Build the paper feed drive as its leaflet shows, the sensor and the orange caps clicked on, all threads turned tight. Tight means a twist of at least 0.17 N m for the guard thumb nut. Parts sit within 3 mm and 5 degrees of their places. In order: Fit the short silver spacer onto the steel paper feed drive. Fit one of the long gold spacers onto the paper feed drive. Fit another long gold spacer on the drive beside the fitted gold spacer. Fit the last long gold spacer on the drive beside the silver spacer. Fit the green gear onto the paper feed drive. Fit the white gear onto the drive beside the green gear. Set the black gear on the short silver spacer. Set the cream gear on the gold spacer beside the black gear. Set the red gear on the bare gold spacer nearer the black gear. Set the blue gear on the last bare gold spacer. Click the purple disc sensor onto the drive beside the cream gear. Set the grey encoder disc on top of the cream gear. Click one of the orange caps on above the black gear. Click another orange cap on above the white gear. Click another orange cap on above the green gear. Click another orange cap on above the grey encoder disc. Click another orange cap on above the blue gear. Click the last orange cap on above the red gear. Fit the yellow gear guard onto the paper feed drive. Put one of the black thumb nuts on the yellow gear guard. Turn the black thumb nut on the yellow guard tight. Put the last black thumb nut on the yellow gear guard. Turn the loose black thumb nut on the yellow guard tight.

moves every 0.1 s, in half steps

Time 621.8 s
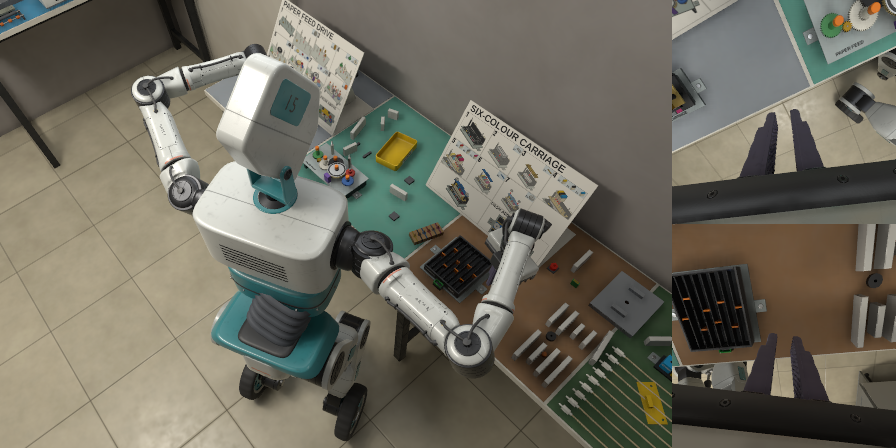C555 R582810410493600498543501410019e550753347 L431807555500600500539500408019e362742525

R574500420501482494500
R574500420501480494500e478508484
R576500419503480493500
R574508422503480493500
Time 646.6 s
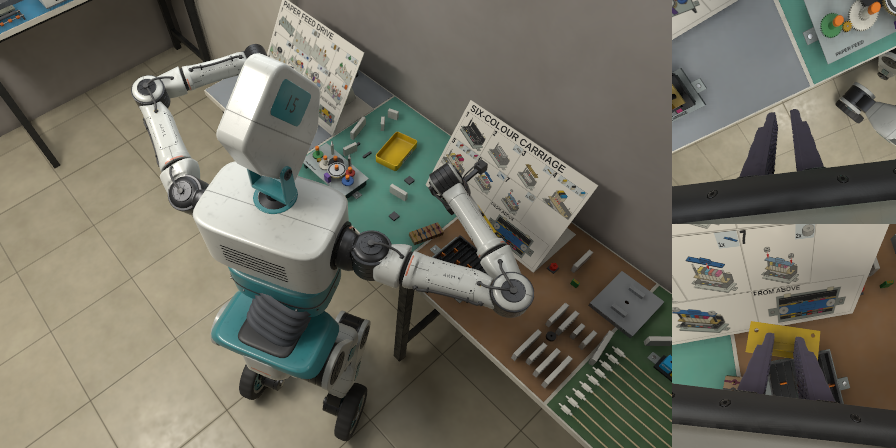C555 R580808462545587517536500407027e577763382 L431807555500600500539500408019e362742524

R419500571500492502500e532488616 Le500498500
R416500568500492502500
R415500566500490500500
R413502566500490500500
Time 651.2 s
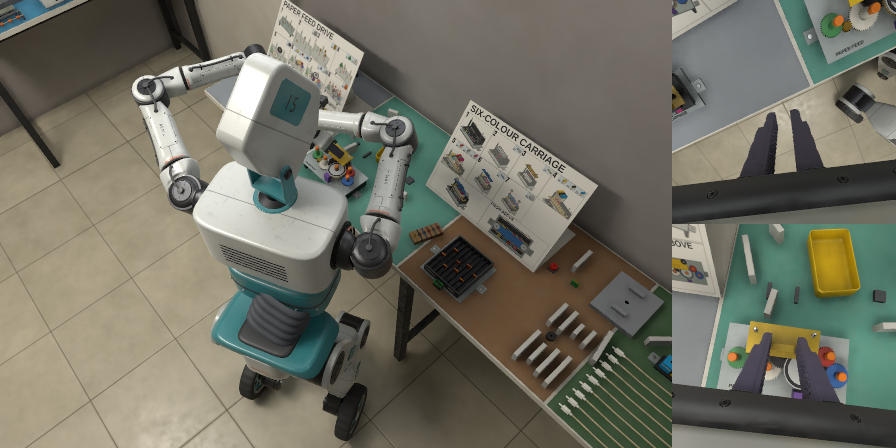C555 R482817536537588531564500424033e524746482 L431807555500600500539500408019e362741524

R507474494500500500506
R523464475
R542462455498500502500
R561476439497500505500
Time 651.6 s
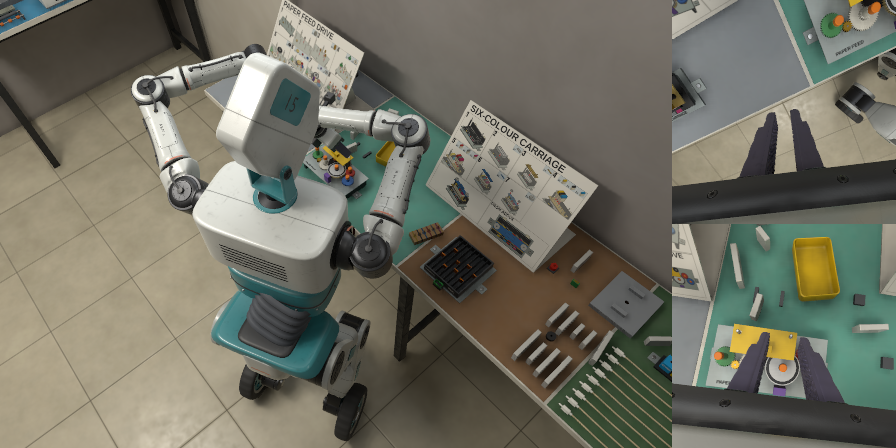C555 R489809529535588531565501424039e531742479 L431807555500600500539500408019e362741524

R574494430495500505500
R581500429493500506500
R584500430493502506500
R587502434493502506500
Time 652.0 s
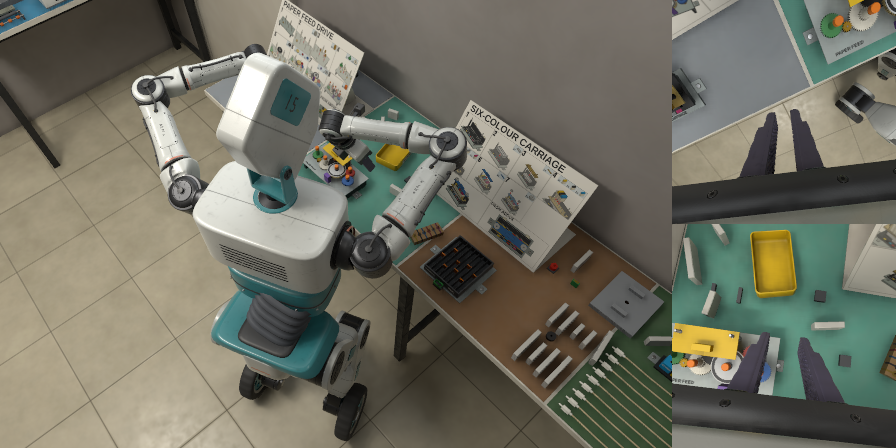C555 R507809514531591527565501424039e552742467 L431807555500600500539500408019e362741524

R587502436493500506500e585506416
R589502435493500506500e577508407
R589502435493502506500e570516402
R589502437493502506500e563520396
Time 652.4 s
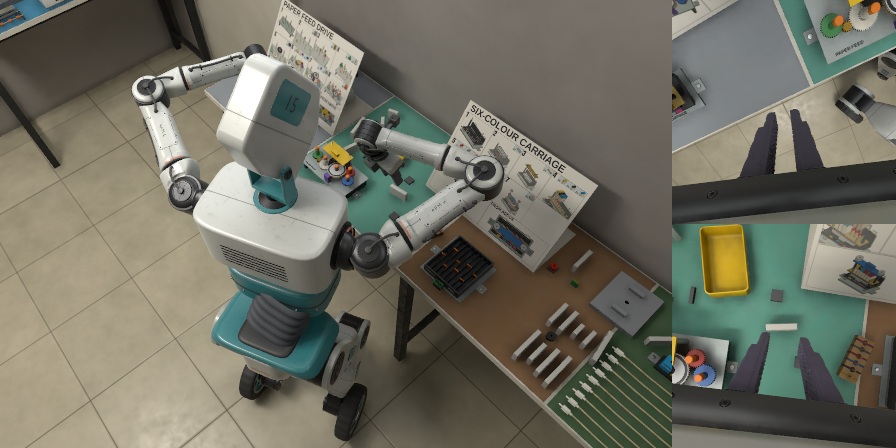C555 R527809500527593524565501424039e570744446 L431807555500600500539500408019e362742524

R587502438493500506500
R587500438493500506500
R587500438493500506500
R585502434495500503500
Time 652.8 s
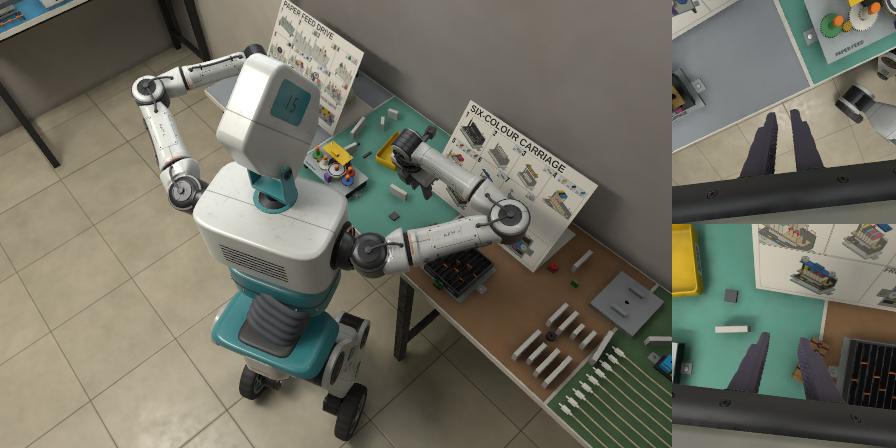C555 R546809486522596520565501424039e580751420 L431807555500600500539500408019e362742524

R584502430495502503500
R581500427493502506500
R577500425493500506500
R572500422495500503500
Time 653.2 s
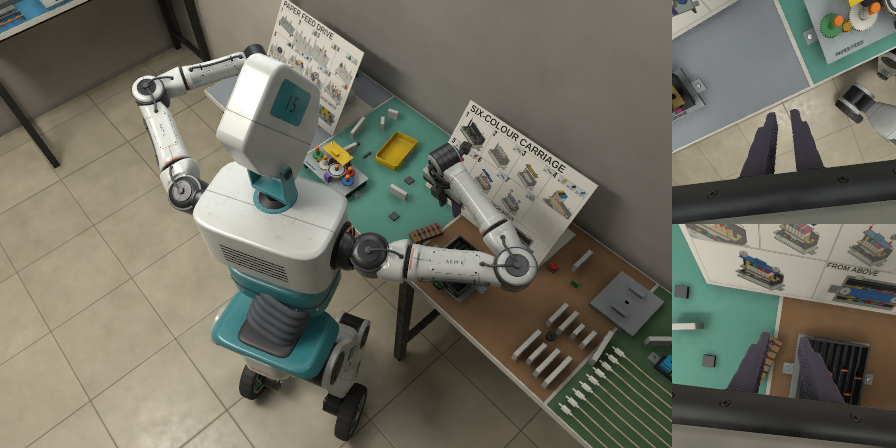C555 R564809470518597516565501424039e581759395 L431807555500600500539500408019e362742524

R569502419495502505500
R567500415493500506500
R564500412493500506500
R561500410495500505500e460536431
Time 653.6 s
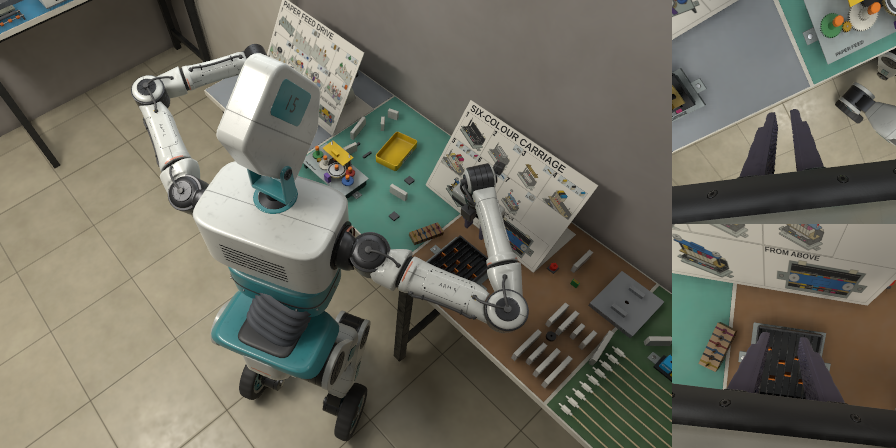C555 R578809451513598512565501424039e574766374 L431807555500600500539500408019e362742524

R559502409493500504500e461536438
R557502409493500504500e463526448
R557502409493502506500e461504447
R557500409493502506500e461484451
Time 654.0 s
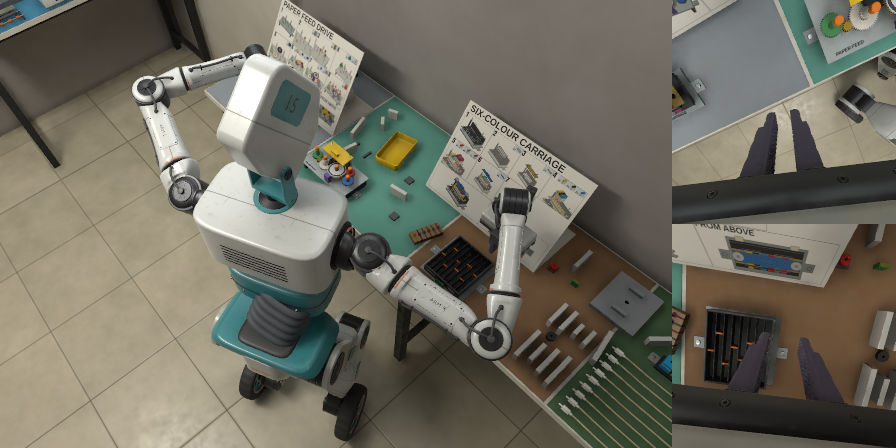C555 R591810431508599508564501423039e565772361 L431807555500600500539500408019e362742524

R559500409495500505500e460470453
R559500409495500505500e466460462
R559500410493500504500e469454469 Le500500500
R558500411493500504500e473450477
